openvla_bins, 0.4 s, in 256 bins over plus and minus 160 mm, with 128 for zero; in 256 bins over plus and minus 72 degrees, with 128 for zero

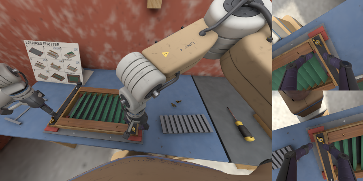R -2 163 417, 0 65 76, -92 -30 25, 26, tips 0 -22 146, 0 21 147. L -426 109 461, 0 65 76, -85 -40 34, 27, tips 0 22 146, 0 -21 146. Base. Camera 529, 0 -65 -76

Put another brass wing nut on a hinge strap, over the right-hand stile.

128 128 128 128 128 128 53 128 128 128 128 128 128 128 128 128 128 128 128 55 128 128 128 128 128 128 126 134 113
